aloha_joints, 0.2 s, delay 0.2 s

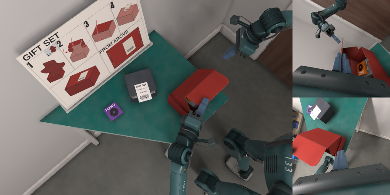R joints 98 60 -76 113 -80 82 32, 454 -193 215, 27 33 -90, 43 -88 -20, 0. L joints 33 37 -30 122 -80 46 68, 412 11 214, 17 -98 -7, -22 4 -98, 4. Torso joints 304. Base. Camera 398 347 1045, 21 -25 -94, -78 -63 -1
[0.577, 0.643, -0.524, 2.127, -1.404, 0.804, 1.181, 0.04, 1.716, 1.040, -1.330, 1.969, -1.389, 1.435, 0.557, 0.00, 0.304, 0.000, 0.000, 0.000]

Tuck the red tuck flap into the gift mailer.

[0.500, 0.621, -0.498, 2.130, -1.389, 0.778, 0.957, 0.06, 1.716, 1.040, -1.331, 1.970, -1.390, 1.435, 0.557, 0.01, 0.304, 0.000, 0.000, 0.000]
